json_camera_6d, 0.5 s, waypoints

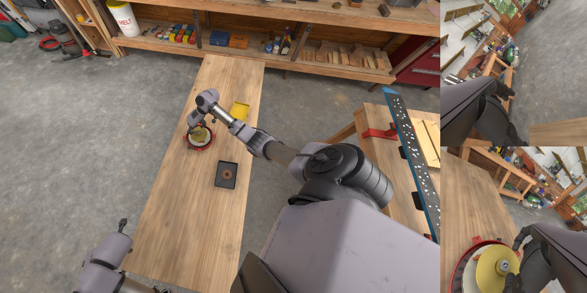R -130 -95 846, 0 41 91, -87 45 -20, 25, tips 15 19 108, 23 74 109, 5 44 67, -12 41 60, -27 38 54. L -406 409 552, -4 61 79, 97 -16 17, 96, tips 15 12 123, 26 -105 124, 5 -106 125, -16 -106 122, -40 -102 103. Base. Camera 831, 0 -41 -91
{"right": {"position": [-0.130, -0.095, 0.846], "rotation": [0.490, 0.796, -0.357, -0.872, 0.447, -0.200], "gripper": 0.025, "thumb": [0.015, 0.019, 0.108], "index": [0.023, 0.074, 0.109], "middle": [0.005, 0.044, 0.067], "ring": [-0.012, 0.041, 0.060], "little": [-0.027, 0.038, 0.054]}, "left": {"position": [-0.406, 0.409, 0.552], "rotation": [-0.227, -0.776, 0.588, 0.973, -0.158, 0.167], "gripper": 0.096, "thumb": [0.015, 0.012, 0.123], "index": [0.026, -0.105, 0.124], "middle": [0.005, -0.106, 0.125], "ring": [-0.016, -0.106, 0.122], "little": [-0.040, -0.102, 0.103]}, "base": [0.000, 0.000, 0.000]}

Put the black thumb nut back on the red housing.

{"right": {"position": [-0.130, -0.099, 0.837], "rotation": [0.490, 0.794, -0.360, -0.871, 0.447, -0.202], "gripper": 0.026, "thumb": [0.016, 0.018, 0.110], "index": [0.023, 0.076, 0.112], "middle": [0.005, 0.043, 0.076], "ring": [-0.011, 0.040, 0.066], "little": [-0.027, 0.038, 0.059]}, "left": {"position": [-0.406, 0.409, 0.552], "rotation": [-0.227, -0.776, 0.588, 0.973, -0.158, 0.167], "gripper": 0.096, "thumb": [0.015, 0.012, 0.123], "index": [0.026, -0.105, 0.124], "middle": [0.005, -0.106, 0.125], "ring": [-0.016, -0.106, 0.122], "little": [-0.040, -0.102, 0.103]}, "base": [0.000, 0.000, 0.000]}
